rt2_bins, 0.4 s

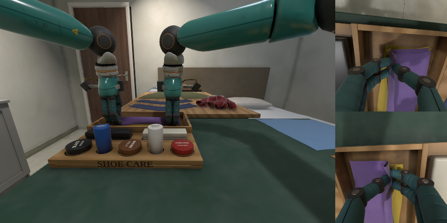R 604 -15 843, 19 0 -98, -98 1 -19, 0, tips 0 -10 146, 12 6 145, -12 6 146. L 609 176 845, 18 0 -98, 98 1 18, 0, tips 0 10 145, 12 -8 146, -12 -8 146. Base. Head 0 15. Camera 192 0 983, 97 0 -26, 0 -100 0

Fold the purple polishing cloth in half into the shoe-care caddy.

0 127 128 126 128 129 128 255 128 128 128 128 128 128 128 128 128 126 128 126 128 131 128 255 128 128 128 128 128 128 128 128 128 128 128 128 128 128
